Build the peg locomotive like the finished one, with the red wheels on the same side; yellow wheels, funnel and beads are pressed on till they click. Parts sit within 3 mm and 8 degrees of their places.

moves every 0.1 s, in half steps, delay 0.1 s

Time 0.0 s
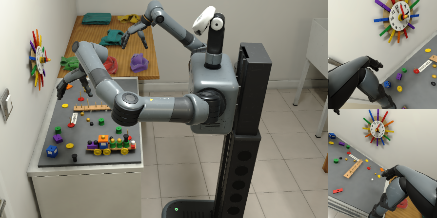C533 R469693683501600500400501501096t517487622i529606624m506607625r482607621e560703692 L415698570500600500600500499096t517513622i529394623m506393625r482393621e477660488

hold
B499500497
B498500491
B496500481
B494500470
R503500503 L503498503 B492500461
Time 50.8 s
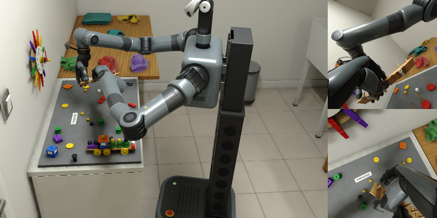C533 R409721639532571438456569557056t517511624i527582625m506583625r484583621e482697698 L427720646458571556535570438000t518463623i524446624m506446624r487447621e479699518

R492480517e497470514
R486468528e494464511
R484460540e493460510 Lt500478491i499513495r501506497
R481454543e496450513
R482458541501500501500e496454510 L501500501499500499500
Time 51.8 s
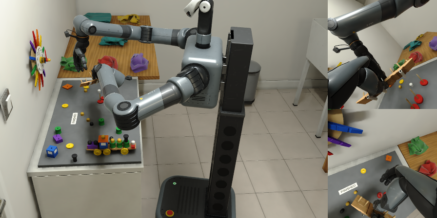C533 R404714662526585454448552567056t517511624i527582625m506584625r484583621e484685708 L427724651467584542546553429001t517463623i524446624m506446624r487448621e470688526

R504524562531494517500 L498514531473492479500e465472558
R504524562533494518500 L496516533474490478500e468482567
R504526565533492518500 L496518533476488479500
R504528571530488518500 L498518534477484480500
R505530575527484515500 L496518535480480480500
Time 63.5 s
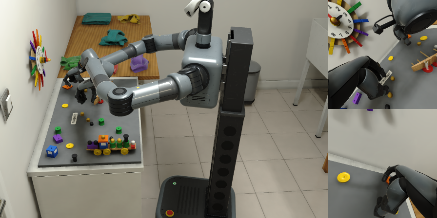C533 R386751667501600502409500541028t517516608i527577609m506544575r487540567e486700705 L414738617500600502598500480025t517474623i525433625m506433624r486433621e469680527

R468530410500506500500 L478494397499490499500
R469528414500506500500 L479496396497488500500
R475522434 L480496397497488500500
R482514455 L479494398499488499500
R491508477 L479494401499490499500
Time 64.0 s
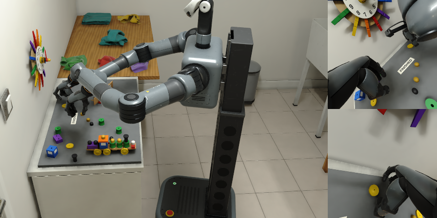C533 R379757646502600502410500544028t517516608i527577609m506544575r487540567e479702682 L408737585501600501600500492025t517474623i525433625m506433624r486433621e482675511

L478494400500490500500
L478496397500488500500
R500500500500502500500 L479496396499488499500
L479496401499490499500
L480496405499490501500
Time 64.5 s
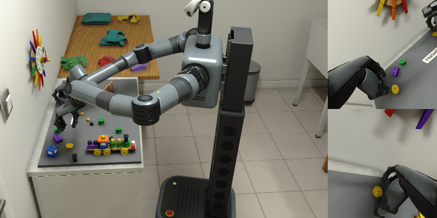C533 R378758645501600502411500545028t517516608i527577609m506544575r487540567e479701680 L402735557501600501600499501025t517474623i525433625m506433624r486433621e493670502

L484496425499492501500
L489498448499494499500
L494498475
L497500492
hold
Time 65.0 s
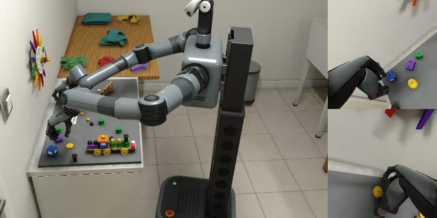C533 R378758646501600502411500545028t517516608i527577609m506544575r487540567e479701680 L400735547501600500600499505025t517474623i525433625m506433624r486433621e497669500

hold
R503514500499500501500t500502500i500498500
R506528500t500505500i500495500
R503528500500500503500
R500518500t500504500i500495500
Ri500495500
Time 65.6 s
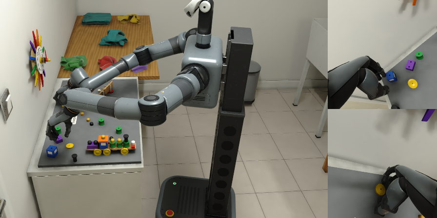C533 R379763645500600502411499545021t517521608i526572609m506544575r487540567e480704680 L400735548501600500600499505025t517474623i525433625m506433624r486433621e497669500

Rt500502500i500495500
Rt500502500i500495500
Rt500503500i500495500
Rt500499500i500499500
R500498500t500503498i500497498m500500499r500500499
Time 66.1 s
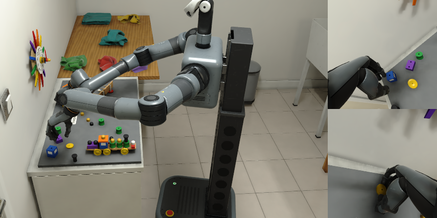C533 R379763645500600502411499545017t517522608i526567609m506544575r487540567e480704680 L400735547501600500600499505025t517474623i525433625m506433624r486433621e497669500

R504480501m500500497r500500498
R510460504500496500500t500505499i499496499r500500497e499484533
R530448515500490500500t500504499i499494498m500500497r500500497e511486569
R555448526500484500500m500500497r500500497e525494597
R577462536499478499500t501506498i500492497m500500497e541500610
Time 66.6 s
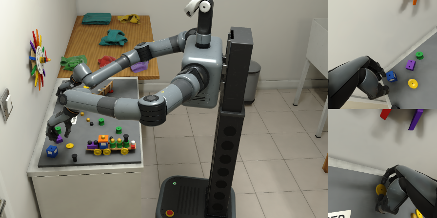C533 R386753648499600502408498539015t517524608i526567609m506544571r487540563e483702694 L400735547501600500600499505025t517474623i525433625m506433624r486433621e497669500

R587476540499472499500m500500497r500501498
R588482541500470497500
R590484540500472497500t501508497i499491496m500500497r500501498 L501500499
R590484540499472499500
R590484540501472499500t501509496i499489495m500501498r500501498e575476581
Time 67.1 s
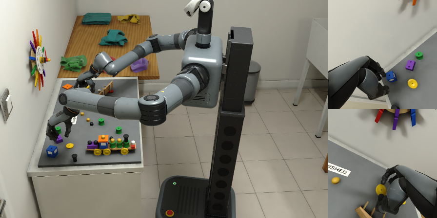C533 R409748660499600501401499514015t517524608i526567609m506544567r487541560e500702721 L401735547501600500600499505025t517474623i525433625m506433624r486433621e497669500

R585484539501472499500e573468571
R577490536500476497500t502510496i499488495m500501498r500501498e570466560
R554502525499482499500e553480538
R530510512499490499500
R513510504
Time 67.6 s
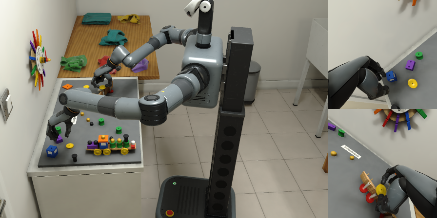C533 R427747668500600501400500495016t517524608i526567610m506545564r486543558e515696735 L401735547501600500600499505025t517474623i525433625m506433624r486433621e497669500

R504504501500498497500
Ri499488494m500500499r500500499
hold
R499500501
R497504500496500501500
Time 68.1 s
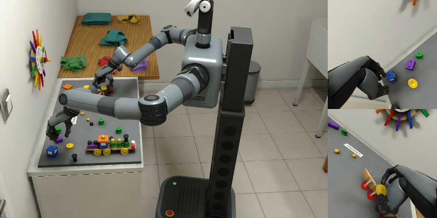C533 R427748668501600501400501495016t517524608i526567610m506545563r486543557e515695735 L401735547501600500600499505025t517474623i525433625m506433624r486433621e497669500

R496506499493500502500
R496506499493500502500
R499508499
R500508500
R500506500
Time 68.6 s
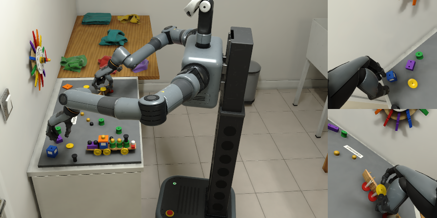C533 R426750668500600497400500495016t517524608i526567610m506545563r486543557e516697735 L401735547501600500600499505025t517474623i525433625m506433624r486433621e497669500

R500504500
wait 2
R501500499
hold
R503500500
R501500501
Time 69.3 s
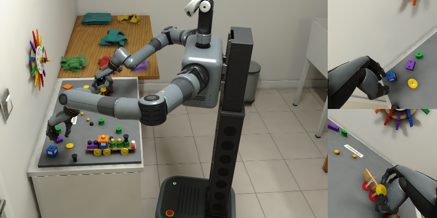C533 R426750668500600497400500495016t517524608i526567610m506545563r486543557e517697735 L401735547501600500600499505025t517474623i525433625m506433624r486433621e497669500

R500500503
R499504501
R499506499
hold
hold
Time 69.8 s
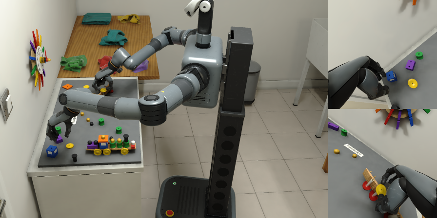C533 R426751668500600497400500495016t517524608i526567610m506545563r486543557e517697735 L401735547501600500600499505025t517474623i525433625m506433624r486433621e497669500

hold
R500506500t502518493i498481489m500500501r500500501
R500514500t504527487i498474482
R501522501t504528487
R501530501t504529486i498473481
R501536501i498472481 L496502501
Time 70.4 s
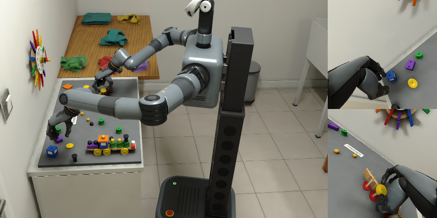C533 R426751668498600497400498494016t517524608i526567609m506545564r486543558e517698735 L401735547501600500600499505025t517474623i525433625m506433624r486433621e497669500

R501540501i498472482
R500542503t505530485i498472481r500500499
R500540503
R500530503
R499518501t506531485i498470480 L493504502
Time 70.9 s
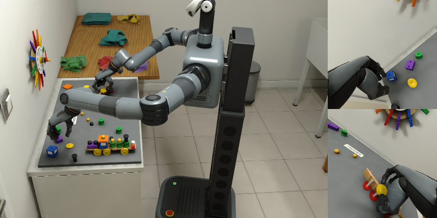C533 R426752668498600497400498495016t516524607i526567609m506545564r486543557e517699735 L401735547501600500600500505025t517474623i525433625m506433624r486433621e497669500

R499510501 L494502500500498500500
R500502503 L496502501
R500500503t506532483m500500499 L499500501500500500500
L499500501
hold
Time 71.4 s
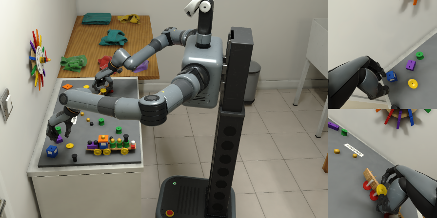C533 R426751668500600497400500495015t515525608i526567610m506545564r486542557e517698735 L401735547501600500600499506025t517474623i525433625m506433624r486433621e497669500

R500502500 L500500500
hold
Ri498469478 Li500499500
Lt500507502i501491502m500506496r500503499
Lt499520502i502478502m500519481r501517488
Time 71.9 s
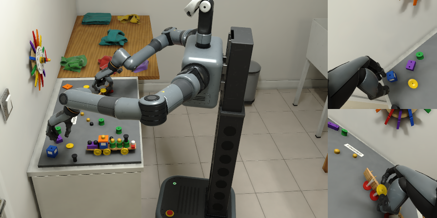C533 R426751668500600497400500495015t514525608i526567610m506545563r486542557e517698735 L401735547500600500600500506025t517474623i525432625m506433624r486433621e497669500

Lt500531500i503468500m500523464r502525471
Lt500531497i503472497m500515460r501523456
Lm500506474r500509463
Lr500502479
Lm500500495r500501492
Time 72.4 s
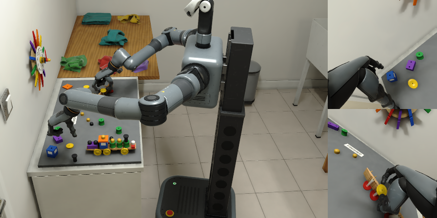C533 R426751668500600497400500495015t514525608i526567610m506545563r486542557e517698735 L401735547501600500600499506068t517511622i529396624m506457579r487460572e497669500

Lm500499496r500500495
Rt505520491i498479489 L500506506t500497501i499505501
R500500500t501504499i500496499 L502524516500496500500t500491502i499510501
Rt500499500i500501500 L505544527500492500500t500489501i499511500
Rt500498500i500502500 L505564538500488500500t500489501i499508499
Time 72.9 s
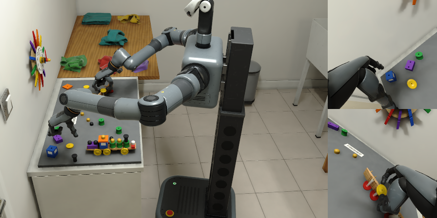C533 R426751668500600497400500495015t514525609i526567610m506545563r486542557e517698735 L401740551501600500600499509056t517504624i528407626m506456575r487460567e495671501

Rt500497500i500503500 L506574542500486500500t500490496i499508493
Rt501496500i501505500m500499502r500499502 L506574545500488500500t500489490i499511486
R499492501t502492499i501509499m500500506r500499505 L508564541499490501500t500488485i499511485
R496474504500498500500t502493500i501507499m500500506r500499505 L506548531499492501500t501491492i500503498
R486468514501492501500m500500506r500499506 L504528518500494500500t501493498i500505500m500500498r500500498
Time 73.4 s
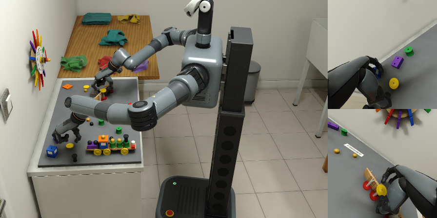C533 R426749668500600497400500494027t516517608i527576609m506545568r487541561e517697735 L403758561501600500598499519031t517486611i527421612m506456575r487460567e487680506

R466484534503482500500t501499500m500500505r500499505 L502512507t500499497i500502497m500500499r500500499
R450506554503474500500m500499505 Lt500499499i500502498
R440520562503470500500r500500502e487480499 Lt500493498i500506498m500500498r500500498
R439528563503468500500 Lt500500497i500499498m500500501r500500501
R437530562501468501500 Lt500498499i500502498m500501500r500500499
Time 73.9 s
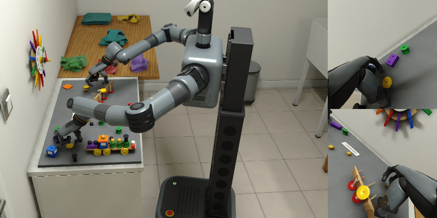C533 R414750680501600500404501473028t517516608i527577609m506544574r487540566e513692735 L403760562501600500598499520023t518481610i526427611m506456573r487460565e486681507

R441530560503468503500 Lt500504498i501496498m500500502r500500502
R444526557503470503500 L500500500r500500501
R451524550504474501500 Li500498500
R465518536501482501500
R479510521501488501500
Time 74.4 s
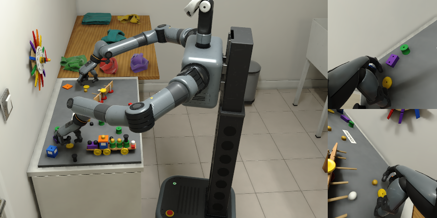C533 R398758695501600501415501447028t517516608i527577609m506544575r487541566e503693728 L403760562501600500598499520028t518484608i527423609m506456575r487460567e486681507

R493504510
hold
hold
hold
L500516500t500496500i500505500
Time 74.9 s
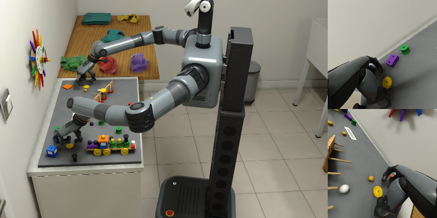C533 R397758696500600502417501445028t517516608i527577609m506544575r487541566e502694727 L403760562501600500598499520028t518484608i527423609m506456575r487460567e486681507

L501530501t500495500
L501528501i500505500
L500518500t500497500i500505500
L500510500t500498500i500505500
Lt500498500i500505500
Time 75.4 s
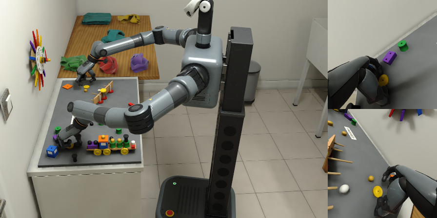C533 R397759696500600502417501445028t517516608i527577609m506544575r487541566e503694727 L403765562501600500598499520019t518479608i526431609m506456575r487460567e485684508

Lt500497500i500505500
Lt500499499i500502499
Lt500496498i499505497m500500497r500500498
L501498501t501492498i500508496r500500497
L503476506t501492498m500500497
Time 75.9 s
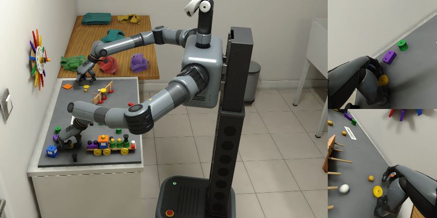C533 R397759696500600502417501445028t517516608i527577609m506544575r487541566e503694727 L403765563501600500598499520016t517477607i526433608m506456573r487460565e485684508

L503456517500502500500t501490497i499510496m500500497r500500497
L511456549500508500500m500500497r500500497
L518466582500512500500i499511496m500500497r500500497
L522478600500516500500m500500497r500500497e466500532
L521484604500516500500
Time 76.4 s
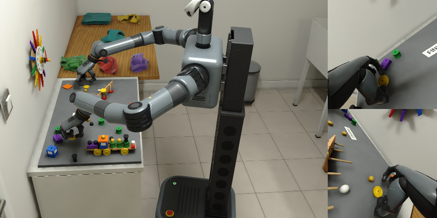C533 R397759696500600502417501445028t517516608i527577609m506544575r487541566e503694727 L406756578501600500599499512015t516476608i526433609m506456568r487460561e481682512

L524488604500516500500m500500497r500499497
L524488604500518500500
L524486604500518500500t503491496m500500497r500499498
L524486604500516500500
L524488604500516500500
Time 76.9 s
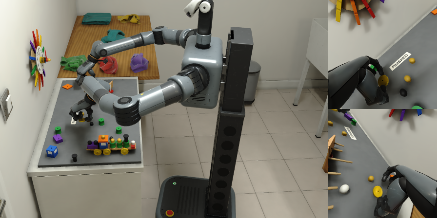C533 R397758696500600502416501445028t517516608i527577609m506544575r487541566e503694727 L411753605501600500600499497015t516476608i526433609m506456565r487459557e470685525

L522488603500516500500m500499499r500499499
L522486603500518500500
L522486603501518501500
L524488604501516501500
L524488602500516500500
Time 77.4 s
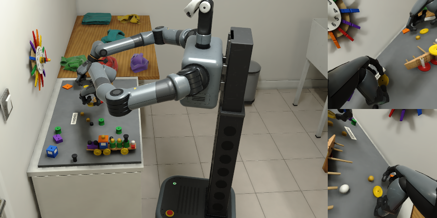C533 R397759696500600502417501445028t517516608i527577609m506544575r487541566e503694727 L417749633501600500598499481016t517476608i526433609m506455563r486458556e462687545

L522486600500516500500
L520488592501516501500e492506571
L515502565503512500500e498512551
L509512537e500512531
L504510516501502501500
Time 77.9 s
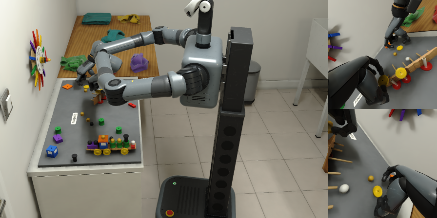C533 R397759696500600502417501445028t517516608i527577609m506544575r487541566e503694727 L422748657501600500595499469016t517476608i526433609m506455563r486458556e460688561

hold
hold
hold
hold
L497506500504500493500
L497512500507500487500
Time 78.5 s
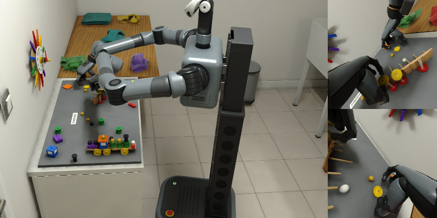C533 R397759696500600502417501445028t517516608i527577609m506544575r487541566e503694727 L422749658501600500595499468016t517476608i526433609m506455563r486458556e460689561

L497512500506500491500
L500508500
L500504500
L500502500
hold
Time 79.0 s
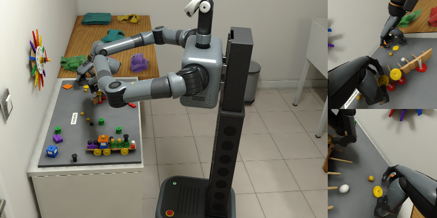C533 R397759696500600502417501445028t517516608i527577609m506544575r487541566e503694727 L422751658506600504595496468016t517476608i526433609m506455563r486458556e461691561

L501500499
hold
L503500500
L501502501
L500502503
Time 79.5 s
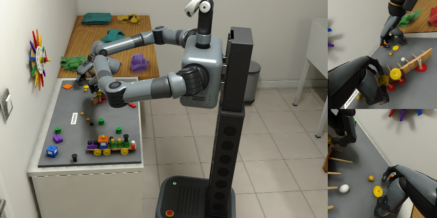C533 R397759696500600502417501445028t517516608i527577609m506544575r487541566e503694727 L422752658506600504595496468016t517476608i526433609m506455563r486458556e461691561

L499502501
L499504499
L500504497
hold
hold
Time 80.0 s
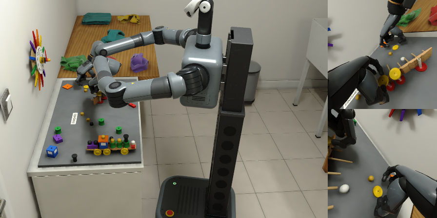C533 R397759696500600502417501445028t517516608i527577609m506544575r487541566e503694727 L422752658506600504595496468016t517476608i526433609m506455563r486458556e461691561

L500506500t503487495i499514493m500500501
L500514500t504478490i498522487r500500501
L500522500t506470484i498529480
L500530500t506469484
L501536499t505469485
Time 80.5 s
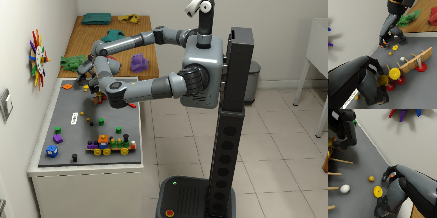C533 R397758696500600502417501445028t517516608i527577609m506544575r487541566e503694727 L422753658505600505595497468016t516476607i526433609m506455564r486458557e461692561

L499540499m500500499r500500499
L499540499t506470485
hold
L497530497
L497518497
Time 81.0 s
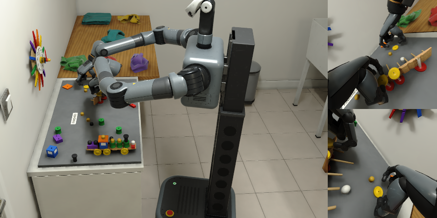C533 R398758696500600502417501445028t517516608i527577609m506544575r487541566e502694727 L422753658505600505595497469016t515475607i526432609m506455563r486458556e461692561

L499508499
L499502499
L499500499
hold
hold
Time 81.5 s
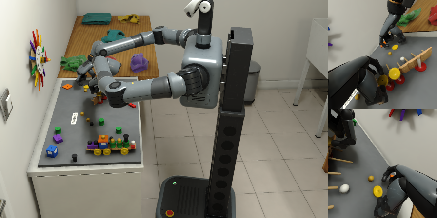C533 R397758696500600502416501445028t517516608i527577609m506544575r487541566e503694727 L422753658506600504595495468015t515475608i526433609m506455563r486458556e461691561

R501514501t501505500i500495500 Lt503484494i499517492
R501528501 Lt500500499i500501500
R500530500t500505500i499495500 Lt500501500i500499500
R500520500i500495500 Lt500502500i500498500
R501510499i500495500 Lt500503500i500497500
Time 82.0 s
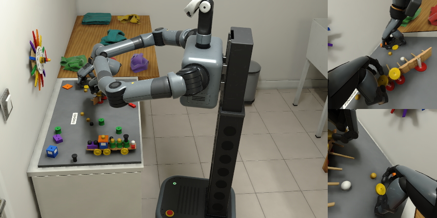C533 R397764696500600502417501445019t517521608i526570609m506544575r487541566e502696726 L422753658506600504595495468017t515476608i526431610m506455563r486458556e461691561

Rt500502500i499495500 L500498497t500504500i500497500
Rt500503500i500501500 L497482489500496500500t501507500i501493500m500501504r500501504
L490468476500490500500t502505500i501495499m500500506r500502506
Rt501501499i500496499 L480478449500480500500m500500506r500502508
R500496500t501501498i500494498m500500497r500500497 L468498424499470501500m500500506e504496456
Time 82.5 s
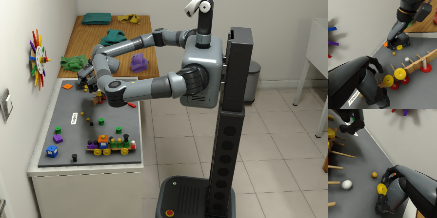C533 R397764696500600502417501445016t517524608i526568609m506544575r487541566e502696726 L419749650505600504598496479027t516483608i527425609m506455569r487460563e460689556

R501478499501498499500t500501499 L462508410497466500500t501500500m500500505r500500504e506502453
R508456497501494499500t500504499i500495499m500500497r500500497 L461508409497464500500m500501504e508498452
R532446490500486500500m500500497r500500497 L461506409497464500500e508496457
R555446484500476500500m500500497r500500497 L462506410497464500500r500500501e509498459
R569460481499468499500t501505498i500494497m500500497r500500497 L464506411496466501500m500500501
